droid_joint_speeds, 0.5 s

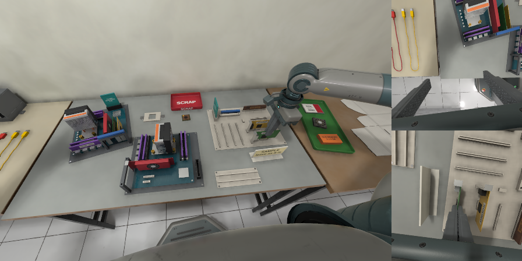R joints 90 75 -97 127 -95 84 -32, 445 -400 60, 0 0 -100, 100 -10 0, 0. L joints -3 116 14 114 -62 89 -151, 426 491 307, 0 0 -100, 3 -100 0, 128. Torso joints 626. Base. Head -12 52. Camera 127 -15 565, 61 -12 -79, -20 -98 0

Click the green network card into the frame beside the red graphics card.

[0.24, 0.01, 0.06, 0.02, 0.23, 0.19, -0.01, 1.00, 0.00, 0.00, 0.00, 0.00, 0.00, 0.00, 0.00, 0.00, 0.001, 0.000, 0.000, 0.000, 0.00, 0.00]
